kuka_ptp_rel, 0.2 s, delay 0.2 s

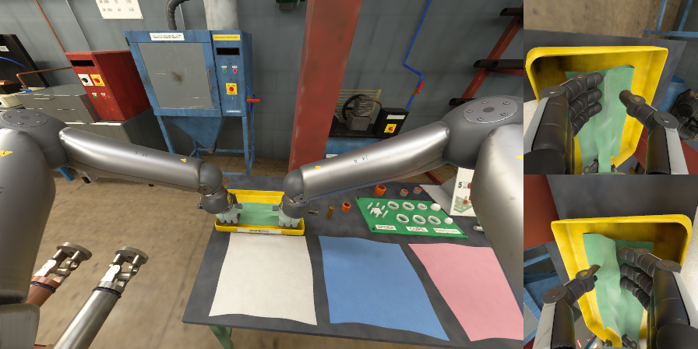R joints 114 11 -126 109 -55 -22 3, 595 -43 31, 56 2 -83, -83 -2 -56, 22, tips 0 -21 145, 23 19 147, 0 19 146, -23 19 147. L joints 111 34 -125 118 -57 -29 -9, 590 167 32, 57 1 -82, 82 2 57, 22, tips 0 21 145, 23 -19 147, 0 -19 147, -23 -19 147. Torso joints 653. Base. Head 6 37. Camera 142 9 561, 79 8 -61, 10 -100 0

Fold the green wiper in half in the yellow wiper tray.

R: PTP_REL {A1 1.09, A2 0.35, A3 0.67, A4 2.57, A5 -1.40, A6 -0.06, A7 2.10}
R: GRIP(21.8)
L: PTP_REL {A1 1.31, A2 0.48, A3 0.01, A4 3.01, A5 -1.48, A6 -0.52, A7 2.48}
SET_torso({t1 1.1})
